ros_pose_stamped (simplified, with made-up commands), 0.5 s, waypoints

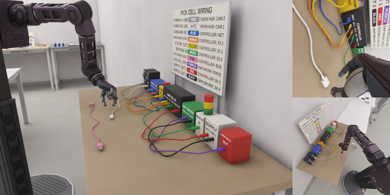R 112 -571 60, -51 -28 -81, 49 -87 0, 15, tips 13 20 104, 13 59 105, 6 37 62, -8 33 56, -18 32 50. Base. Camera -725 -1230 417, 84 46 -30, 48 -88 -2
pose: {position: {x: 0.1119, y: -0.5714, z: 0.0596}, orientation: {x: 0.922, y: 0.238, z: -0.297, w: 0.078}}
gripper: {position: 0.0152}
thumb: {thumb_x: 0.0128, thumb_y: 0.0200, thumb_z: 0.1043}
index: {index_x: 0.0128, index_y: 0.0587, index_z: 0.1051}
middle: {middle_x: 0.0057, middle_y: 0.0368, middle_z: 0.0618}
ring: {ring_x: -0.0083, ring_y: 0.0333, ring_z: 0.0556}
little: {little_x: -0.0176, little_y: 0.0324, little_z: 0.0496}
base: {forward: 0.0000, left: 0.0000, turn_left: 0.000}

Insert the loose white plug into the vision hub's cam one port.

pose: {position: {x: 0.1004, y: -0.5886, z: 0.0098}, orientation: {x: 0.917, y: 0.252, z: -0.298, w: 0.080}}
gripper: {position: 0.0148}
thumb: {thumb_x: 0.0130, thumb_y: 0.0201, thumb_z: 0.1043}
middle: {middle_x: 0.0057, middle_y: 0.0368, middle_z: 0.0614}
ring: {ring_x: -0.0083, ring_y: 0.0333, ring_z: 0.0557}
little: {little_x: -0.0174, little_y: 0.0325, little_z: 0.0496}
base: {forward: 0.0000, left: -0.0001, turn_left: 0.000}
